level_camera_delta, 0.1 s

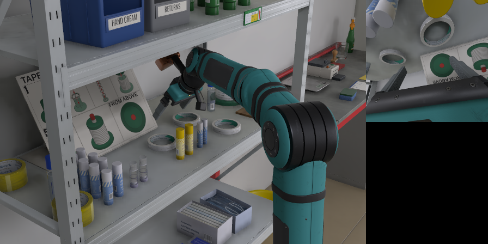R -42 610 1480, -44 80 41, -68 0 -73, 110. Base. Camera 715, 0 40 92, 100 0 0

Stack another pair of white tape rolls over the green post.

R500500499500500500500 B508526500
